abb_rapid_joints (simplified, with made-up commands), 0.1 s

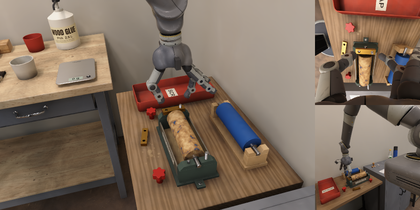R joints -28 47 -17 100 11 40 -9, 607 140 131, 2 0 -100, 100 -7 2, 64, tips 0 -44 176, 30 123 159, 0 43 178, -30 119 162. Torso joints 942. Base. Camera 389 -478 564, 21 79 -58, 95 -30 -7
MoveAbsJ [-27.9,47.1,-17.3,100.0,11.5,40.4,-8.7], v10, fine, tool0;
g_MoveTo 63.8;
Set_thumb [0.0,-44.0,176.1];
Set_index [30.3,123.1,158.5];
Set_middle [0.0,43.1,178.3];
Set_ring [-30.3,118.7,162.2];
Set_torso [942.3];
Set_base [0.0,0.0,0.0];

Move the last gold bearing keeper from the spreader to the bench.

MoveAbsJ [-27.4,46.7,-17.1,101.3,11.7,39.4,-9.1], v60, fine, tool0;
g_MoveTo 82.2;
Set_thumb [0.0,-53.4,175.8];
Set_index [30.3,124.7,157.0];
Set_middle [0.0,51.8,178.3];
Set_ring [-30.3,124.3,156.6];
